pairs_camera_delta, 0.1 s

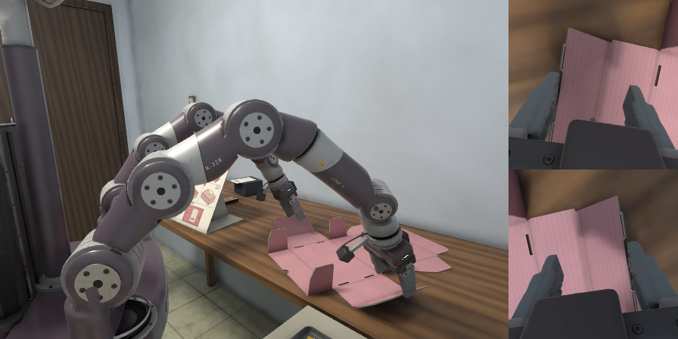R 308 238 659, 37 81 45, 37 31 -87, 69. L 146 160 1063, 47 86 21, 36 3 -93, 69. Base. Camera 446, -3 -98 -20

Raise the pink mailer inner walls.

R: position x=+9 y=+15 z=-16 rotation rx=+3.9 ry=-0.5 rz=+1.8 grip=-3 | L: position x=-6 y=+8 z=+22 rotation rx=-3.9 ry=+0.4 rz=-1.6 grip=-3 | base forward=+0 left=+0 turn_left=+0.0
